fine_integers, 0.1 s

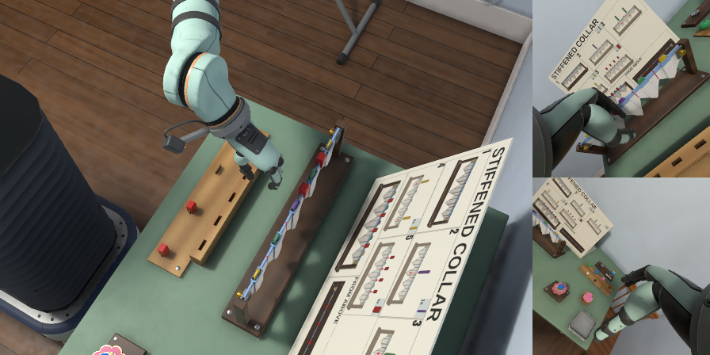R 468 -287 383, 0 0 -100, 100 0 0, 81, tips 13 -10 103, 18 89 104, 3 90 105. L 624 157 138, 4 -1 -100, -100 -1 -4, 14, tips 13 -20 104, 13 -58 106, 5 -36 58. Camera 819 -183 904, -22 40 -89, 88 48 0
46785,-28670,38312,-22183,-22199,18,8060,1260,-1033,10330,1784,8897,10428,338,8961,10529,62443,15651,13763,-22218,21948,-494,1389,1250,-2017,10434,1261,-5761,10554,534,-3570,5778

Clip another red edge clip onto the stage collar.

46811,-28698,38300,-22206,-22177,11,8060,1258,-1031,10331,1785,8896,10429,337,8960,10529,58289,13711,11123,-22250,22073,-244,1450,1262,-2041,10419,1233,-5780,10581,533,-3650,6131
